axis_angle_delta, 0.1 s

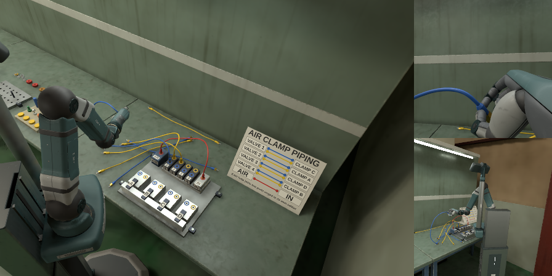R 260 493 314, -7 83 -56, 81 37 46, 1, tips 18 36 106, 18 57 108, 6 45 62. Base. Camera 300 -563 1156, 27 66 -70, 95 -30 9

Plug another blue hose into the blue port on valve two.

position: 4.4 -2.9 -1.6; rotation: 0.38 0.29 -0.88 7.4; gripper: 0.0; thumb: 0.3 1.6 -0.8; index: 0.4 -1.6 -1.1; middle: 0.0 0.0 0.1
